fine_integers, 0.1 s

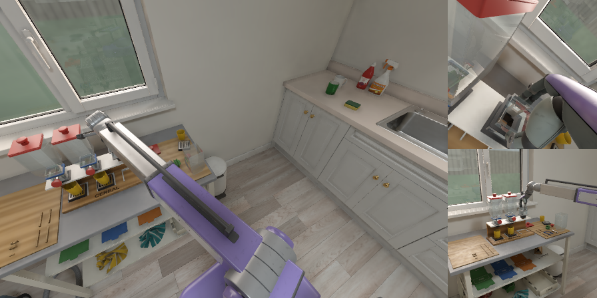R 868 197 258, -1 1 -100, 99 -11 -1, 52, tips 15 12 122, 24 80 123, 6 80 123, -8 29 64, -17 31 57. Base. Camera 23 125 874, 58 -41 -71, -58 -82 0
86771,19677,25778,-23275,-20851,48,5248,1509,1236,12236,2357,7973,12308,632,7995,12299,-807,2864,6420,-1701,3115,5656,0,0,0

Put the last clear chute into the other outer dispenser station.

86760,19776,25220,-23283,-20841,49,3762,1668,3540,11734,2263,6601,12202,543,6675,12010,-770,2906,6340,-1614,3091,5820,-7,-5,0
